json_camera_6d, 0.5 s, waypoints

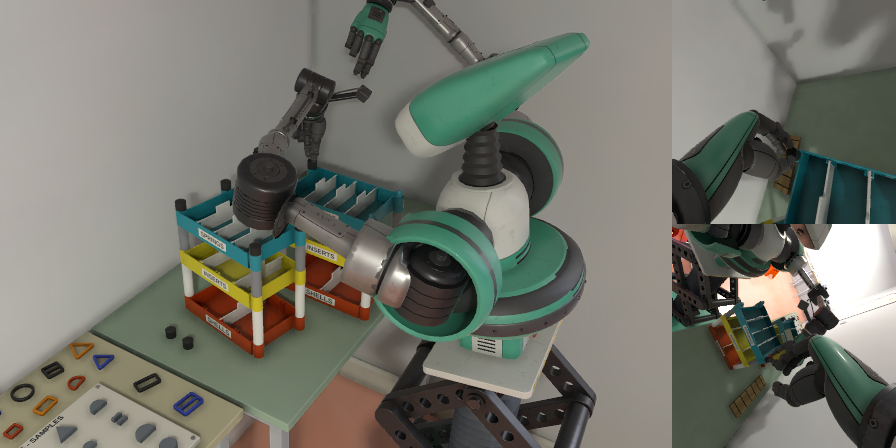R 57 -347 1570, -36 80 49, -11 48 -87, 16, tips 15 31 124, 24 63 126, 6 62 126, -10 41 66, -22 39 60. L -51 -155 1539, -4 85 53, 18 53 -83, 9, tips 15 -34 125, 24 -58 125, 6 -58 125, -10 -40 66, -21 -39 60. Base. Camera 978, 3 -84 -53
{"right": {"position": [0.057, -0.347, 1.570], "rotation": [0.928, 0.363, 0.083, -0.110, 0.480, -0.870], "gripper": 0.016, "thumb": [0.015, 0.031, 0.124], "index": [0.024, 0.063, 0.126], "middle": [0.006, 0.062, 0.126], "ring": [-0.010, 0.041, 0.066], "little": [-0.022, 0.039, 0.060]}, "left": {"position": [-0.051, -0.155, 1.539], "rotation": [0.983, -0.066, 0.170, 0.179, 0.529, -0.829], "gripper": 0.009, "thumb": [0.015, -0.034, 0.125], "index": [0.024, -0.058, 0.125], "middle": [0.006, -0.058, 0.125], "ring": [-0.010, -0.040, 0.066], "little": [-0.021, -0.039, 0.060]}, "base": [0.000, 0.000, 0.000]}

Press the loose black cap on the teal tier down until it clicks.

{"right": {"position": [0.057, -0.347, 1.570], "rotation": [0.928, 0.363, 0.083, -0.110, 0.480, -0.870], "gripper": 0.016, "thumb": [0.015, 0.031, 0.124], "index": [0.024, 0.063, 0.126], "middle": [0.006, 0.062, 0.126], "ring": [-0.010, 0.041, 0.066], "little": [-0.021, 0.039, 0.060]}, "left": {"position": [-0.051, -0.147, 1.545], "rotation": [0.983, -0.066, 0.170, 0.179, 0.529, -0.830], "gripper": 0.000, "thumb": [0.016, -0.048, 0.121], "index": [0.023, -0.050, 0.123], "middle": [0.006, -0.051, 0.123], "ring": [-0.010, -0.040, 0.064], "little": [-0.021, -0.039, 0.057]}, "base": [0.000, 0.000, 0.000]}
